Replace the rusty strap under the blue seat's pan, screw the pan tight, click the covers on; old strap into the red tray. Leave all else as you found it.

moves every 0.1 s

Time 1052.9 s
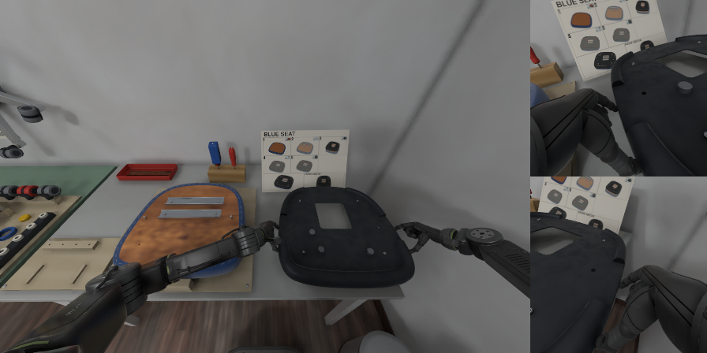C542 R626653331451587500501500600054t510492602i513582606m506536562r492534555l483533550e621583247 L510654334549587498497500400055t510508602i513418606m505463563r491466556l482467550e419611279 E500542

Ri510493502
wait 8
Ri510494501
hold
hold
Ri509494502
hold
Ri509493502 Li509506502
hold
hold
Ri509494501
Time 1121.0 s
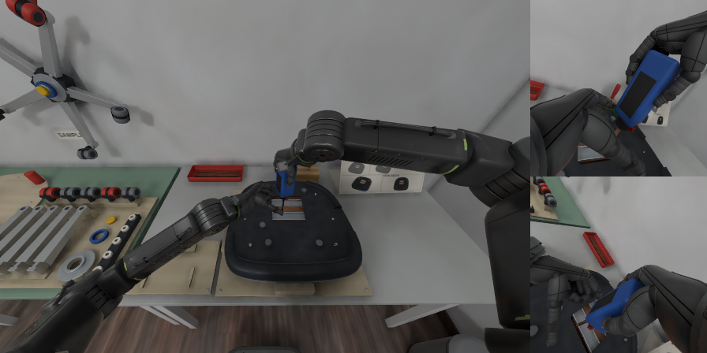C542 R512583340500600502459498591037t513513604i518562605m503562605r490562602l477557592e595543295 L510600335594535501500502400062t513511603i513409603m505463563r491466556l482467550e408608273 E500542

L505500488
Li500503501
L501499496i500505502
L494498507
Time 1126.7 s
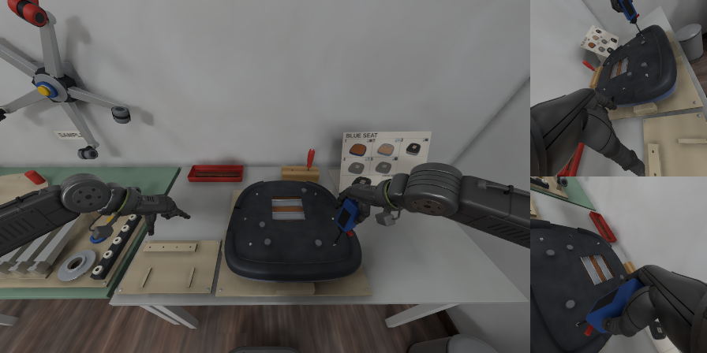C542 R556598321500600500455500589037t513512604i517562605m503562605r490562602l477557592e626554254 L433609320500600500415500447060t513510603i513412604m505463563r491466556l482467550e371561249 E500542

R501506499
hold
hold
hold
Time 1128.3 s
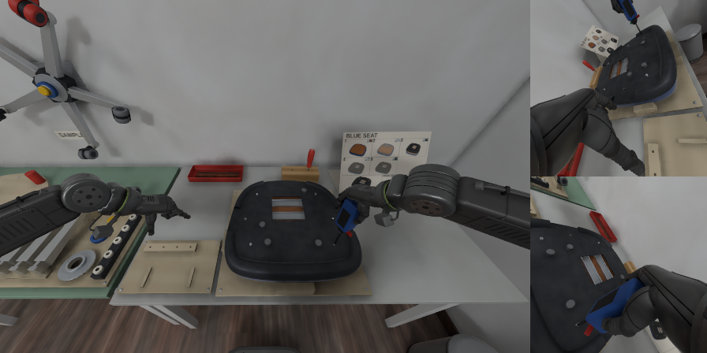C542 R556599321500600500455500589037t513512604i517561605m503561605r490561602l477557592e626554254 L433609321500600500415500447060t513510603i513412604m505463563r491466556l482467550e371562249 E500542

R501506499
hold
hold
R501506499
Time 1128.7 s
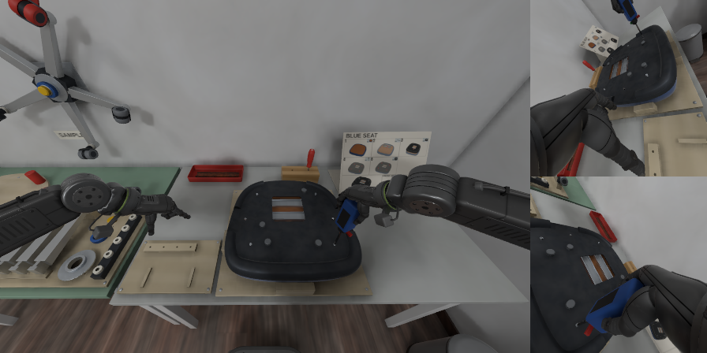C542 R556599321500600500455500589037t513512604i517561605m503561605r490561602l477557592e626554254 L433609321500600500415500447060t513510603i513412604m505463563r491466556l482467550e371562249 E500542

hold
hold
hold
R502506499t508525495i500491498r500494498
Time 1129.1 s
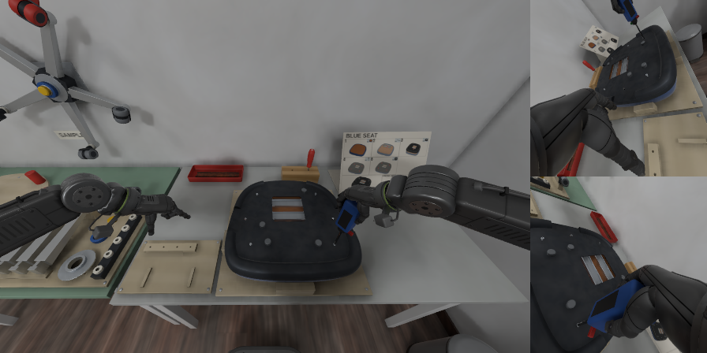C542 R556599321500600500454500589037t507512604i517560604m503562605r491564603l477557592e626555254 L433609321500600500415500447060t513510603i513412604m505463563r491466556l482467550e371562249 E500542

Rt511525496r500494498
Rt514525496i499492499r500494498
Rt518525496m499490498r500494499
hold
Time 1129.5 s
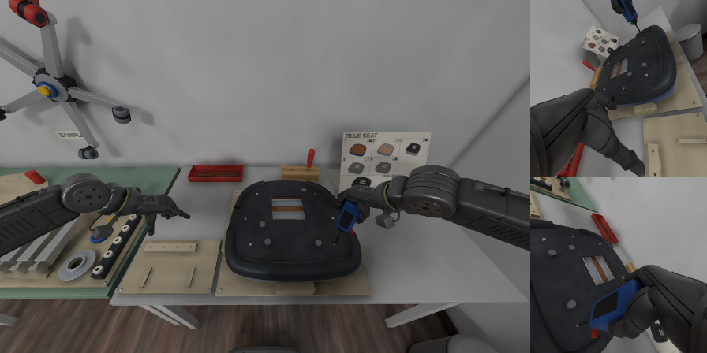C542 R556599321500600501453499588037t504513603i518560605m504564605r491567602l477557592e626555254 L433609321500600500415500447060t513510603i513412604m505463563r491466556l482467550e371562249 E500542

R502506500t520525495r499494499
hold
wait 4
R502502499
R502498499500501500500
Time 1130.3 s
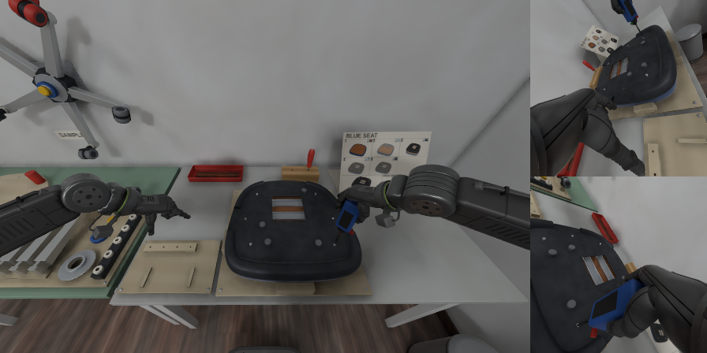C542 R556599321500600500453500588037t505513603i518560605m504564605r490566602l477557592e626554254 L433609321500600500415500447060t513510603i513412604m505463563r491466556l482467550e371562249 E500542

R502497499500497500500i498490498
R501497498500492500500
R501497498500488500500
R501497498500486500500
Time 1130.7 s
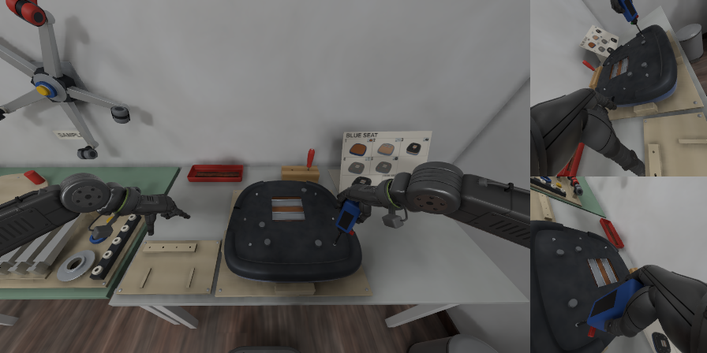C542 R555599321500600500443500582037t509513604i517561606m504563606r489565602l477557592e626554252 L433609320500600500415500447060t513510603i513412604m505463563r491466556l482467550e371561248 E500542

R500496497500486500500
R500496497501486500500
R500495497501486500500
R500495497501487500500
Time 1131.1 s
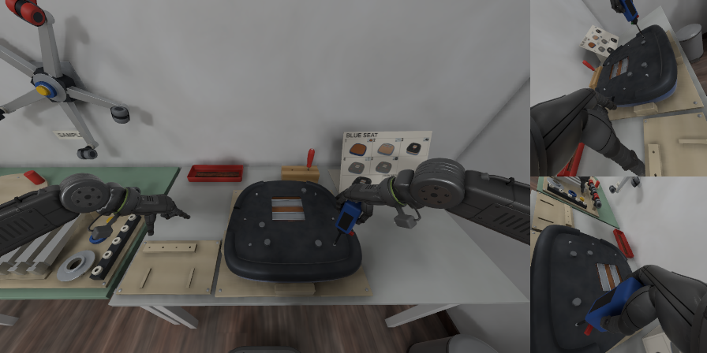C542 R556599320500600500429500570037t516513605i517562606m503563606r489563601l477557592e626554251 L433609320500600500415500447060t513510603i513412604m505463563r491466556l482467550e371561248 E500542

R499494498500487500500
R499494498500487500500
R499493497500486500500t505523494i500486496m499492497r500497500
R499492497500486500500t502523494
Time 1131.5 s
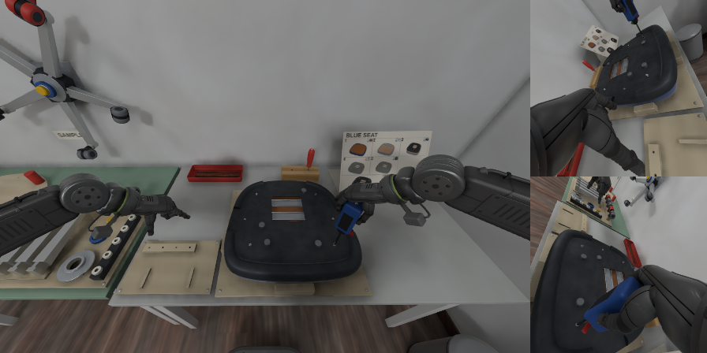C542 R555598320500600500418500557035t522514604i516563606m502561605r489560601l477557592e625555252 L432609320500600500415500447060t513510603i513412604m505463563r491466556l482467550e370561248 E500542

R499491497500485500500
R500493498500484500500t496522495m501494498r500499500
R501492499500484500500t495522495r500499500
R500487499500486500500t494522495
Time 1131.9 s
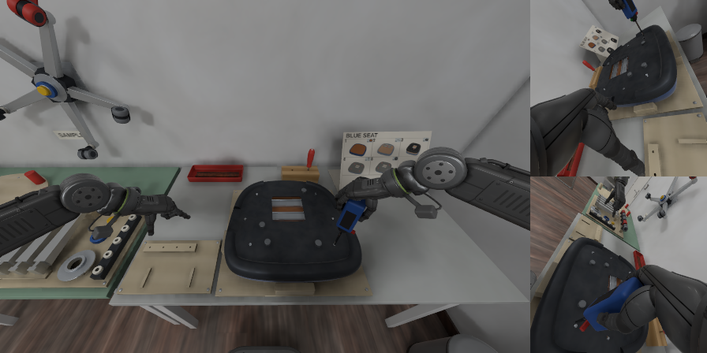C542 R556595320500600500409500541035t521514604i516563605m502561605r489559601l477557592e625554255 L433609320500600500415500447060t513510603i513412604m505463563r491466556l482467550e371561248 E500542

R498480498500496500500t493522495
R492475498500506500500e498492504
R476478498500514500500e495488512
R459485499500517500500t495523494i501486497r501497500
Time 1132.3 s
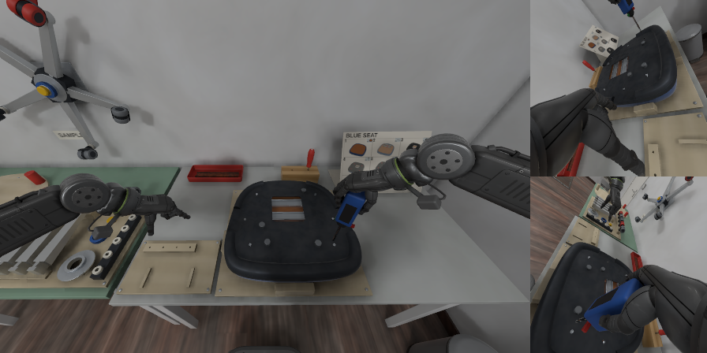C542 R551588320500600500412500547036t517513605i516563605m502562605r489561602l477557592e624552257 L433609320500600500415500447060t513510603i513412604m505463563r491466556l482467550e370561248 E500542

R445492500501518500500
R439496500501517500500
R436498499501517500500
R436499498501517500500
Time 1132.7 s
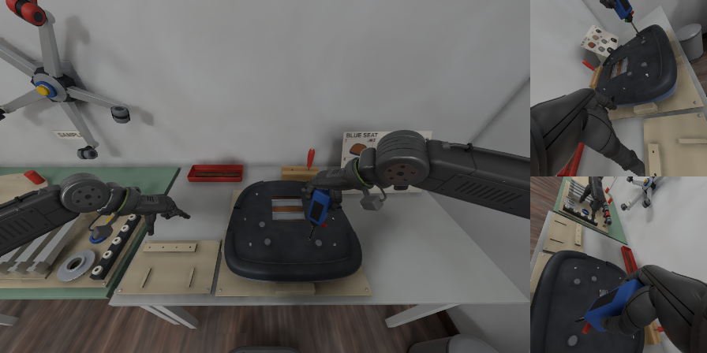C542 R531587320501600500423501564037t514513605i516562605m502562605r490561602l477557592e618548271 L433609320500600500415500447060t513510603i513412604m505463563r491466556l482467550e371561248 E500542

R436499498501517501500
R436499498501517501500t497523494i501487497
R436499499501517501500e443486552
R435499499501517501500e436484548
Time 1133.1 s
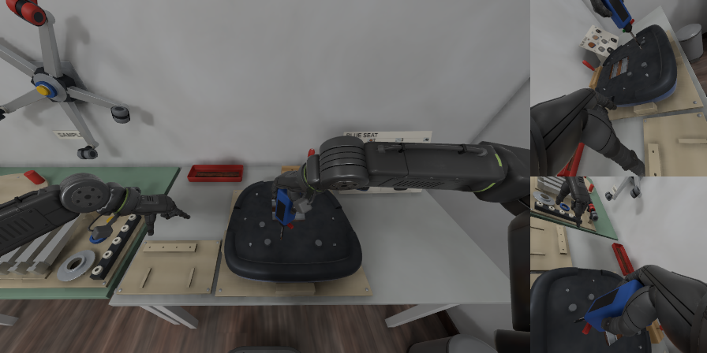C542 R509587320501600500438501578037t513512604i517561605m503562605r490562602l477557592e601544290 L433609320500600500415500447060t513510603i513412604m505463563r491466556l482467550e371561248 E500542

R435499499501517501500e430473540
R438500499501516501500e427465530
R450505499501513500500e437467519
R465510498501509500500e452475510
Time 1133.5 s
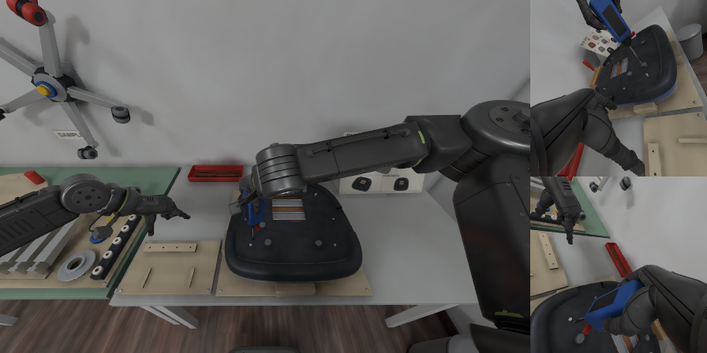C542 R489589320501600500452500588037t512512604i517561605m503562605r490562602l477557592e578534302 L433609320500600500415500447060t513510603i513412604m505463563r491466556l482467550e371561248 E500542

R482509499501505500500e472486504
hold
Rt500524495i500489498r500495498
hold
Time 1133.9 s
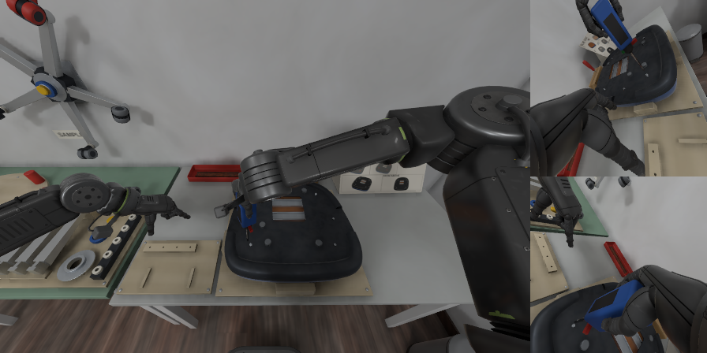C542 R486591321501600501455500589037t512512604i517561605m503562605r490562602l477557592e571530303 L433609320500600500415500447060t513510603i513412604m505463563r491466556l482467550e371561248 E500542

hold
hold
R503507499r500496499
R505516500
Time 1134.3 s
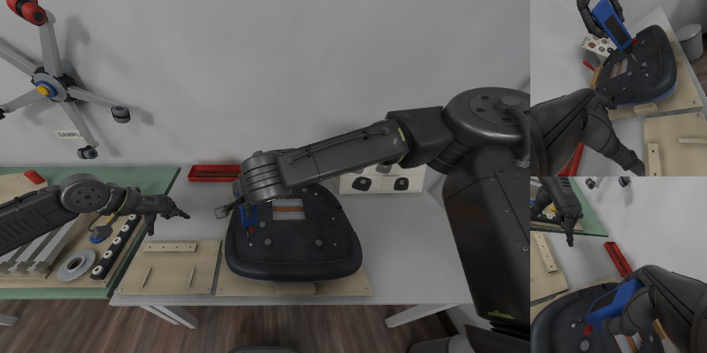C542 R486592321501600501455500589037t512512604i517561605m503562605r490562602l477557592e571530303 L433609320500600500415500447060t513510603i513412604m505463563r491466556l482467550e371561248 E500542

R506519500
R504516500
R502513499
R501511498
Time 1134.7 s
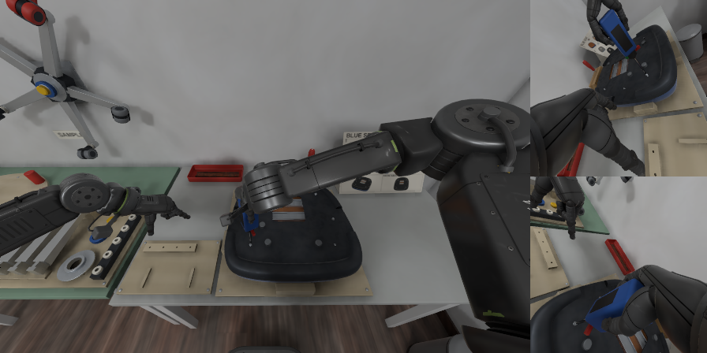C542 R487597321501600501455499589037t512512604i517561605m503562605r490562601l477557592e571534304 L433609320500600500415500447060t513510603i513412604m505463563r491466556l482467550e371561248 E500542

R501509498
hold
hold
Rt502524495i500488498m501493499r500499500
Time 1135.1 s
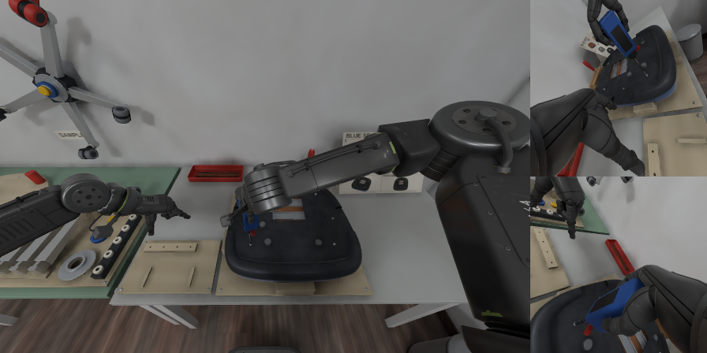C542 R487598322501600501455499589037t512512604i517561605m503562605r490562601l477557592e571535305 L433609321500600500415500447060t513510603i513412604m505463563r491466556l482467550e371561249 E500542

hold
hold
hold
hold
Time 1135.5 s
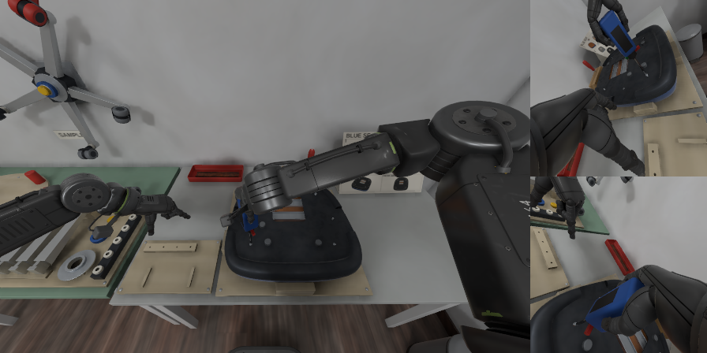C542 R487598322501600502455499589037t513513604i518562605m503562605r490563601l477557592e571535305 L433609320500600500415500447060t513510603i513412604m505463563r491466556l482467550e371561249 E500542

hold
hold
hold
hold
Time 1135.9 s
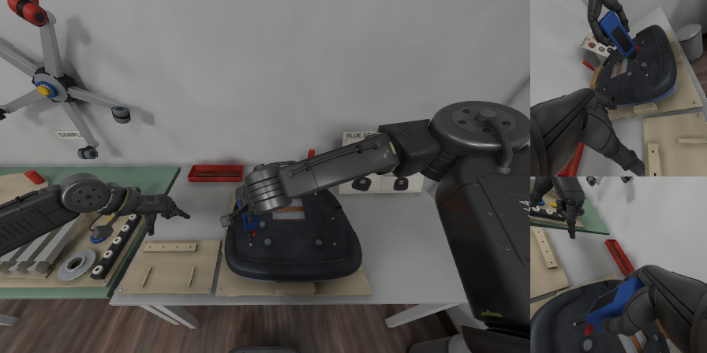C542 R487598322501600502455499589037t513513604i518562606m503562605r490563601l477557592e571535305 L433609320500600500415500447060t513510603i513412604m505463563r491466556l482467550e371561249 E500542

hold
hold
hold
hold
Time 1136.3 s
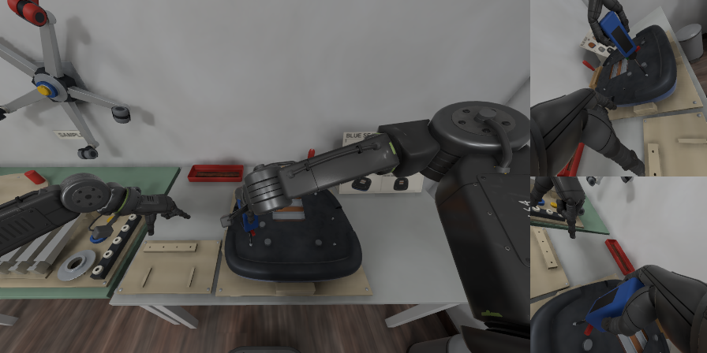C542 R487598322501600501455499589037t513513604i518562606m503562605r490563601l477557592e571535305 L433609320500600500415500447060t513510603i513412604m505463563r491466556l482467550e371561249 E500542

hold
R502506499
hold
R501507499
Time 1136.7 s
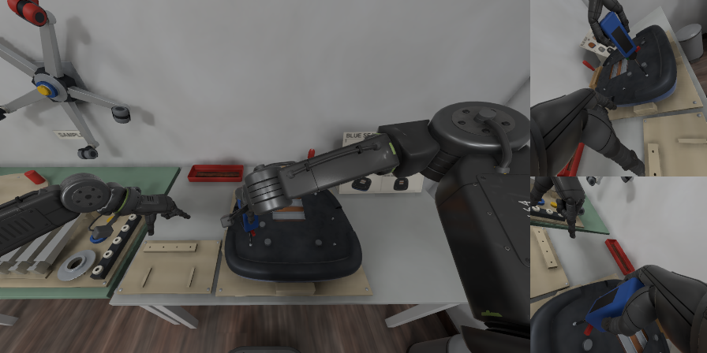C542 R487598322501600501455499589037t513513604i518562606m503562605r490563602l477557592e571535305 L433609320500600500415500447060t513510603i513412604m505463563r491466556l482467550e371561249 E500542

hold
hold
hold
hold
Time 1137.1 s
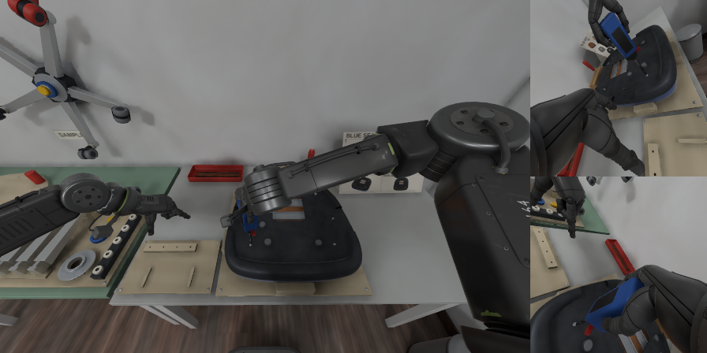C542 R487599322501600501455499589037t513513604i518562606m503562605r490563602l477557592e571535305 L433609320500600500415500447060t513510603i513412604m505463563r491466556l482467550e371561249 E500542

R502506498
hold
R502507498
hold
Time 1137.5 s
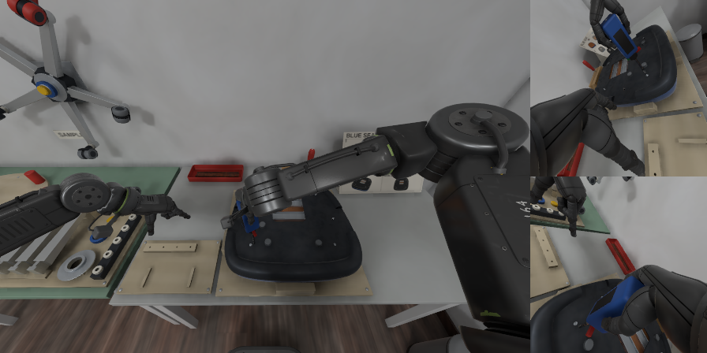C542 R487599321501600501455499589037t513513604i518562606m503562605r490563601l477557592e571536305 L433609320500600500415500447060t513510603i513412604m505463563r491466556l482467550e371561248 E500542

hold
hold
hold
hold
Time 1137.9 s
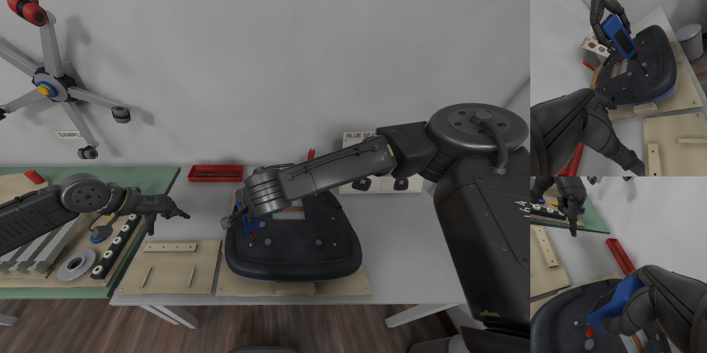C542 R487599321501600501455499589037t513513604i518562606m503562605r490563601l477557592e571536305 L433609320500600500415500447060t513510603i513412604m505463563r491466556l482467550e371561248 E500542

hold
hold
hold
hold
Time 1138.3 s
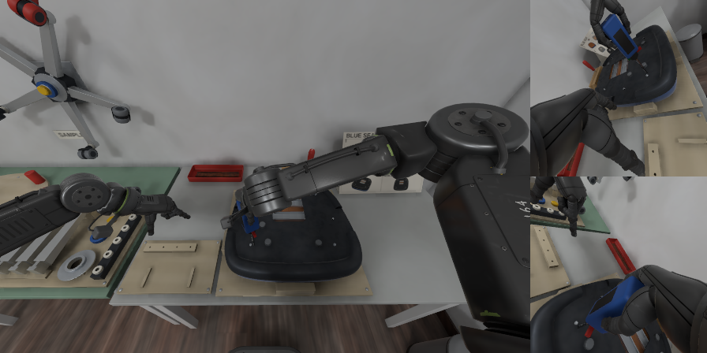C542 R487599321501600501455500589037t513513604i518562606m503562605r490563601l477557592e571536305 L433609320500600500415500447060t513510603i513412604m505463563r491466556l482467550e371561248 E500542

hold
R502505500
R502507500
hold
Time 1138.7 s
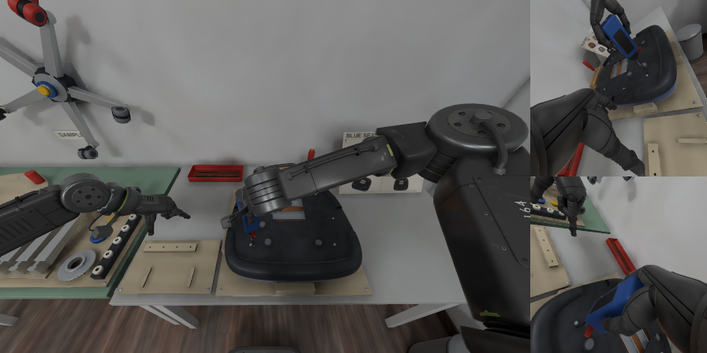C542 R487600322501600501455500589037t513513604i518562606m503562605r490563602l477557592e571536305 L433609320500600500415500447060t513510603i513412604m505463563r491466556l482467550e371561249 E500542

hold
hold
hold
hold
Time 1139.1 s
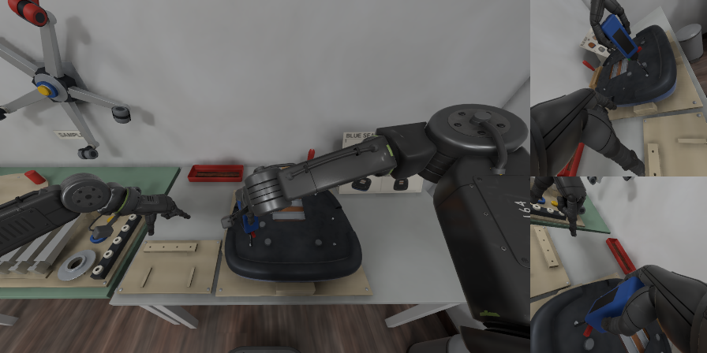C542 R487600322501600501455500589037t513513604i518562606m503562605r490563602l477557592e571536305 L433609320500600500415500447060t513510603i513412604m505463563r491466556l482467550e371561249 E500542

hold
hold
hold
R501507499
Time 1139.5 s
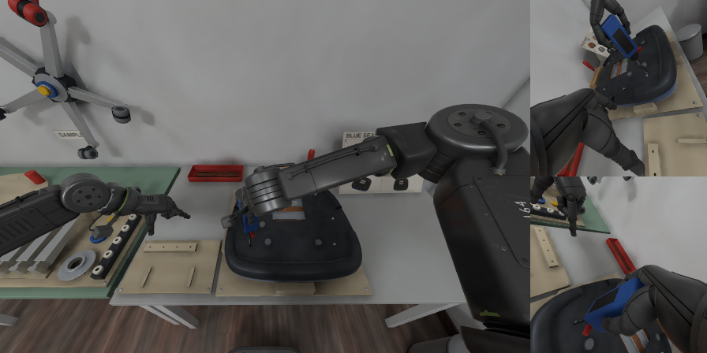C542 R487600322501600501455500589037t513513604i518562606m503562605r490563602l477557592e571536305 L433609320500600500415500447060t513510603i513412604m505463563r491466556l482467550e371561249 E500542

hold
hold
hold
hold
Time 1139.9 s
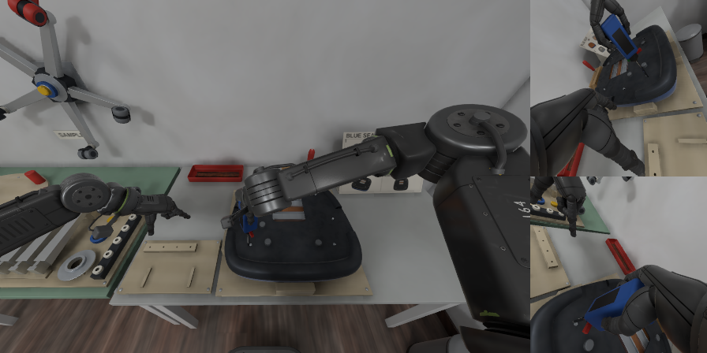C542 R487600322500600501455499589037t513513604i518562606m503562605r490563602l477557592e571536305 L433609320500600500415500447060t513510603i513412604m505463563r491466556l482467550e371561249 E500542

hold
hold
hold
R502507498
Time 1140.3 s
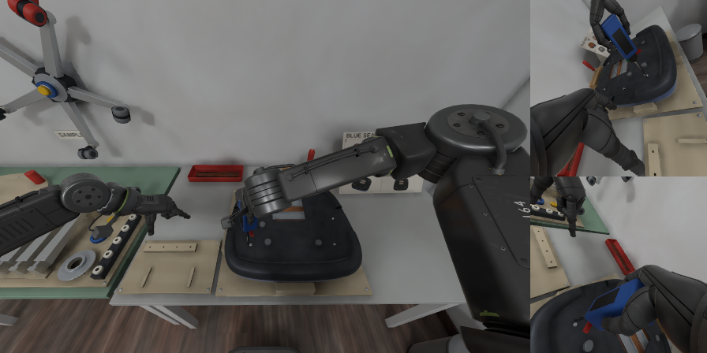C542 R487600322500600502455498589037t513513604i518562606m503562605r490563602l477557592e571536305 L433609320500600500415500447060t513510603i513412604m505463563r491466556l482467550e371561249 E500542

hold
hold
hold
hold
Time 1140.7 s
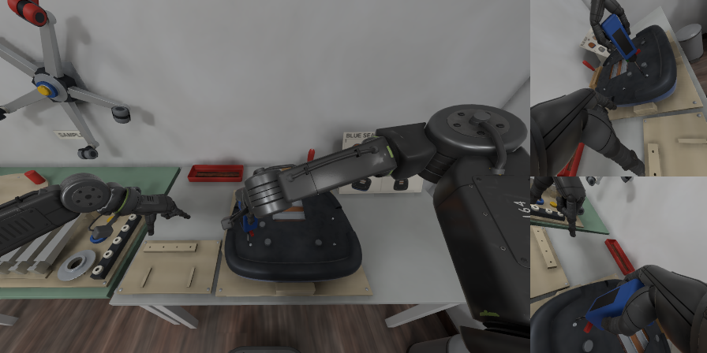C542 R487600322500600502455498589037t513513604i518562606m503562605r490563602l477557592e571536305 L433609320500600500415500447060t513510603i513412604m505463563r491466556l482467550e371561249 E500542

hold
hold
hold
hold
